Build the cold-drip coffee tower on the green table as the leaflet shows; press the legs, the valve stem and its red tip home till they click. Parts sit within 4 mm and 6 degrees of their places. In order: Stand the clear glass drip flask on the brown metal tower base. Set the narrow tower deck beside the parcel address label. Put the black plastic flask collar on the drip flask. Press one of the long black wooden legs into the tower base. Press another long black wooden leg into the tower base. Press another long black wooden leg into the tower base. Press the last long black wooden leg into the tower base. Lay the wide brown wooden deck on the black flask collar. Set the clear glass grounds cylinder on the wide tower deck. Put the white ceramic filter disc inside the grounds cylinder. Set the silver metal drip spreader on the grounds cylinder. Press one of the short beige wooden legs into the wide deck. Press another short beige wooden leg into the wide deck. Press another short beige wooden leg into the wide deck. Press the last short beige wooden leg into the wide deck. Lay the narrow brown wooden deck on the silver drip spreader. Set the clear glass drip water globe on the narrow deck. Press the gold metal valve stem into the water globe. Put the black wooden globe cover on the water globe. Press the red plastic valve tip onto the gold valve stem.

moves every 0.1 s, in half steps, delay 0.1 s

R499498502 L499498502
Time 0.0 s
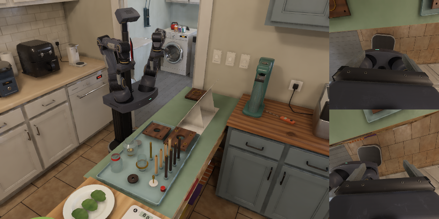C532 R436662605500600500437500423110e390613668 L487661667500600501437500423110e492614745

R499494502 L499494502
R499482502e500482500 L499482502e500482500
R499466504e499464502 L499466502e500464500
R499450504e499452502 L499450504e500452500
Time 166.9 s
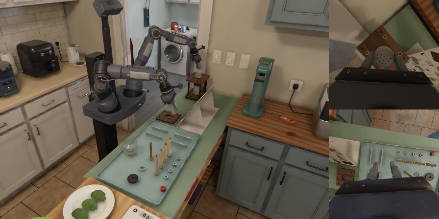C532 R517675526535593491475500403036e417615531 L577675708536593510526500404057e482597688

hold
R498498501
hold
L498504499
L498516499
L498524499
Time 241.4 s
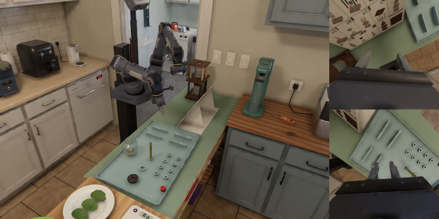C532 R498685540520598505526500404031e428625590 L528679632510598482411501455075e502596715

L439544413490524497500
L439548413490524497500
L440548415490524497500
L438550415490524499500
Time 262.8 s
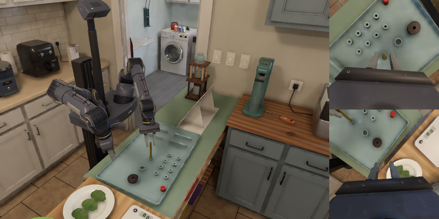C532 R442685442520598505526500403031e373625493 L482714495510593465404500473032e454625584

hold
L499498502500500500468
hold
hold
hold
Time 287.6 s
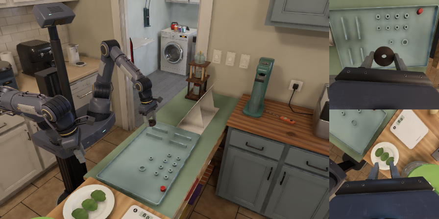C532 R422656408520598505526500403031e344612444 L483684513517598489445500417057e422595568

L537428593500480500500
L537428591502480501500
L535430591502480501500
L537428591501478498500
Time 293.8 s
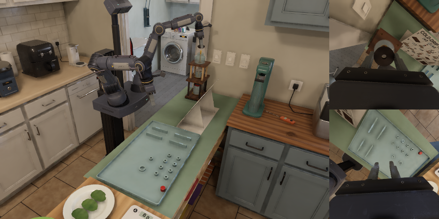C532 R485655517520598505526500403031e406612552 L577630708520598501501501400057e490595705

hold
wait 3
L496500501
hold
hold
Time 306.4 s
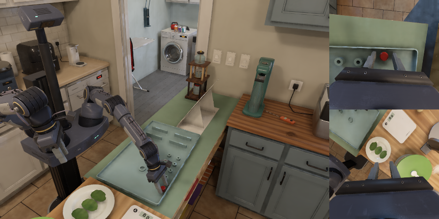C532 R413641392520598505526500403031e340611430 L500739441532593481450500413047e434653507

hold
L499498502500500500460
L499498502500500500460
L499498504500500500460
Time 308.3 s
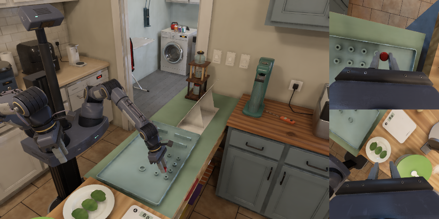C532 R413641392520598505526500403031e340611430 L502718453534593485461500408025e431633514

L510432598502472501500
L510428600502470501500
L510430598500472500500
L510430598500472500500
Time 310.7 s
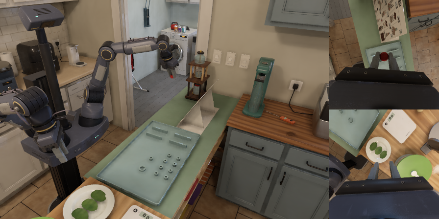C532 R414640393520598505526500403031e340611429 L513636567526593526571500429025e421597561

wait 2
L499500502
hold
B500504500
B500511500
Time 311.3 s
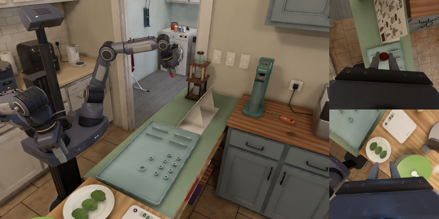C532 R414640393520598505526500403031e340611429 L513635568526593526571500429025e421597561

B500519500
B500527500
B500535500
B500542500
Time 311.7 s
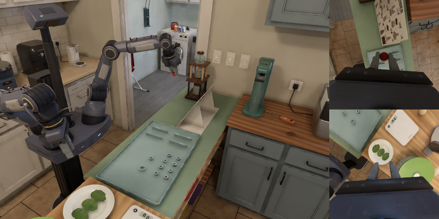C532 R417641398520598505526500403031e344611436 L517635573526593526571500429025e425597567

B500549501
B500555501
B500560501
B500565500
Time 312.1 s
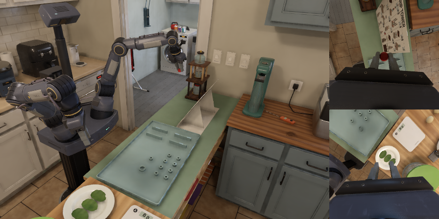C532 R428640418520598505526500403031e354611452 L528635593526593526571500429025e434597584

B500569500
B500572501
B500575501
B500577501
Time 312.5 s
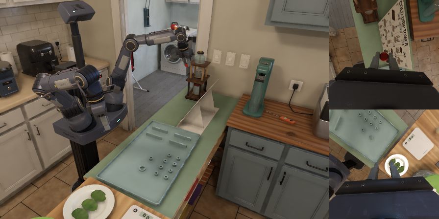C532 R443641443520598505526500403031e367611476 L542635618526593526571500429025e448597608

B500577500
B500576501
B500575501
B500573501
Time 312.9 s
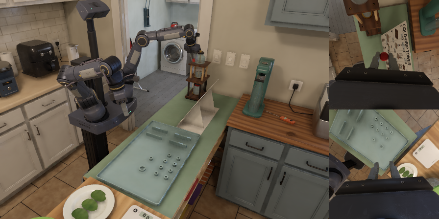C532 R456640467520598505526500403031e383611503 L555636642526593526571500430025e463597635

B500568500
B500565500
B499559501
B499554501
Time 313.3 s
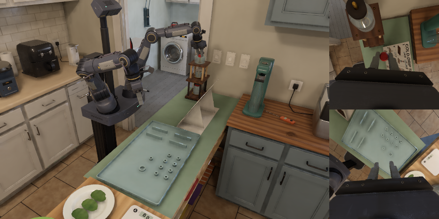C532 R472640495520598505526500404031e397611528 L571636671526593526571500430025e478597660

B500548500
B501542500
B500533500
B500526500
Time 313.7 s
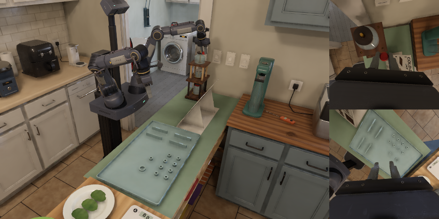C532 R482640512519598505526500404031e407611546 L581636688526593526571500430025e487597678

B500519500
B500510501
hold
hold
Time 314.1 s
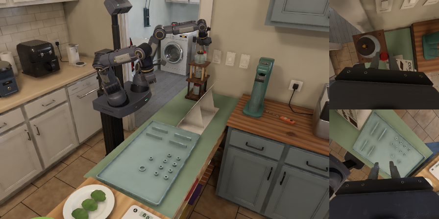C532 R485640517519598505526500404031e411611553 L584636693526593526571500430025e491597685

hold
hold
hold
hold
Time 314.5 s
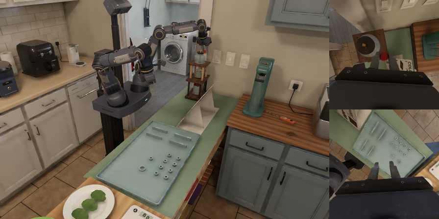C532 R485640517520598505527500404031e412611553 L583636693526593526571500430025e491597685

hold
L496482507
L491466518
L480468549
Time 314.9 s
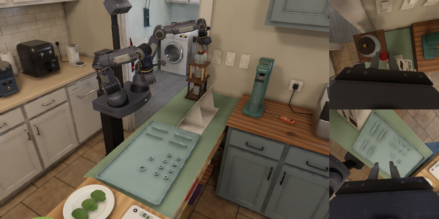C532 R485640517520598505527500404031e412611553 L583633693526593526571500430025e491597685

L471480575
L471490575
L476494556
L488498530
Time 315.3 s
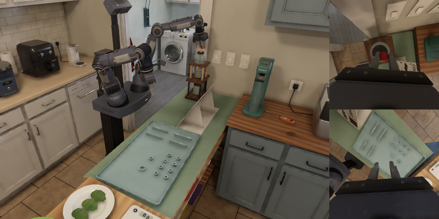C532 R485640517520598505527500404031e411611553 L579630705526593526571499430025e487594693

hold
hold
hold
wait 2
L496498501
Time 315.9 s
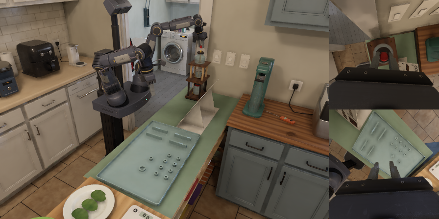C532 R485640517520598505527500404031e412611553 L577630708526593526571500430025e486593695

hold
hold
hold
L498516501
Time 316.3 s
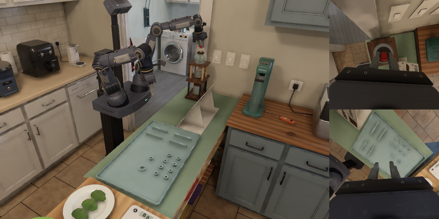C532 R485640517520598505527500404031e412611553 L577629708526593526571500430025e485593695

L497530503499502502500
L497532503
L497524503500500500500
L498514501
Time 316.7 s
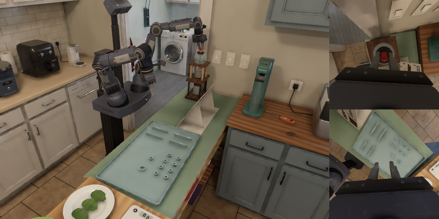C532 R485640517520598505527500404031e412611553 L577635708525593526571500429025e485593695

hold
hold
L498512501
L498520501
L498524501
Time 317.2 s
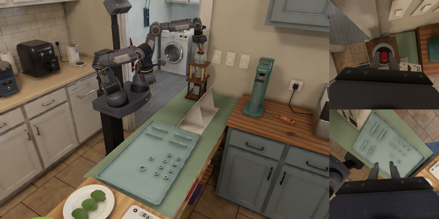C532 R485640517520598505527500404031e412611553 L577636708526593526571500430025e484593696

L499522504
L499518504
hold
L498510501
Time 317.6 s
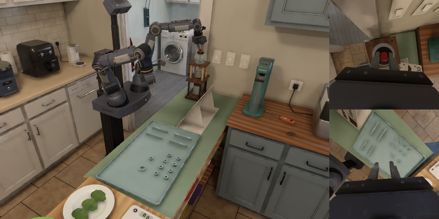C532 R485641517520598505527500404031e412611553 L577637708527593527571500430025e484593696

L496504501
hold
hold
hold
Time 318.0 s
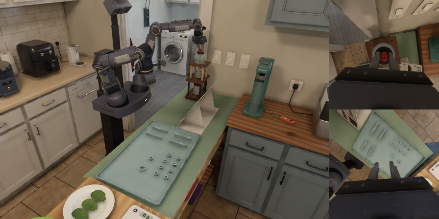C532 R485641517520598505527500404031e412611553 L577637708526593526571500430025e484593696

L498502501
hold
hold
L498498501500500500500
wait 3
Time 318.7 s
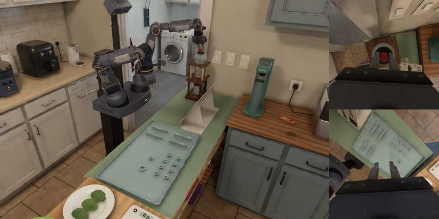C532 R485640517520598505527500404031e412611553 L577637708526593526571500430025e484593696

L498500501500500500516
hold
hold
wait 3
L497498503
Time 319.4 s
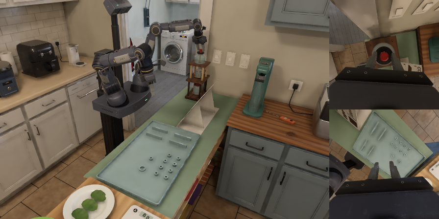C532 R485640517520598505527500404031e412611553 L577637708526593526571500430041e484593696

L497484503
L496466501
L488450491
L475442477
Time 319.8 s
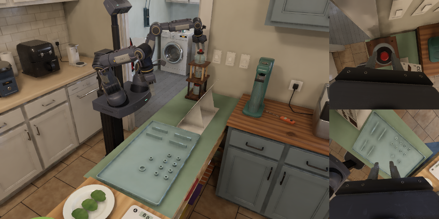C532 R485640517520598505527500404031e412611553 L577634708526593526571500430041e484593696

L453456454
L435482434
L426500424
L422502421499500502500
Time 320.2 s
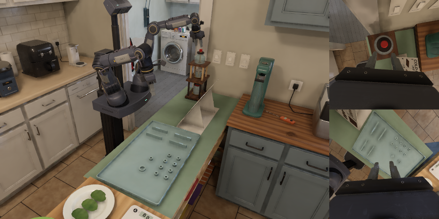C532 R485640517520598505527500404031e412611553 L569626699526593526571500430041e478591697

L422504421
L424504423
L435502436
L454500456e481498495
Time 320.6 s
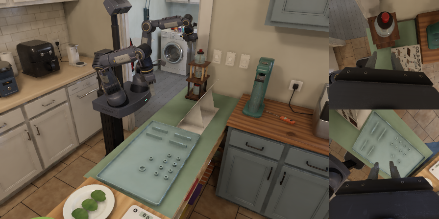C532 R485640517520598505527500404031e412611553 L553627683526593526571500430041e469589701

L473500476
hold
hold
L499500504
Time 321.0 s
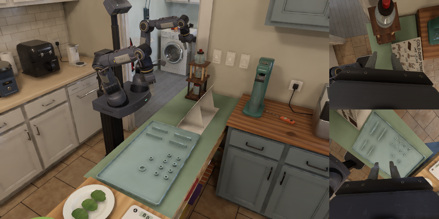C532 R485640517520598505527500404031e412611553 L547626676526593526571500430041e467589701

hold
hold
hold
hold
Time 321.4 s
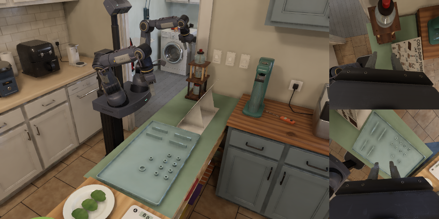C532 R485640517520598505527500404031e412611553 L547627676525593526571500430041e467589701

hold
hold
hold
hold
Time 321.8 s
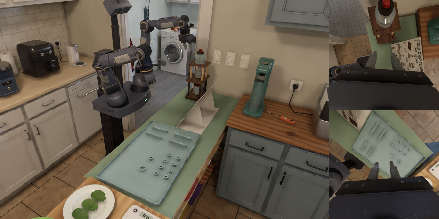C532 R485640517520598505527500404031e412611553 L547627676525593526571500430041e467589701

done
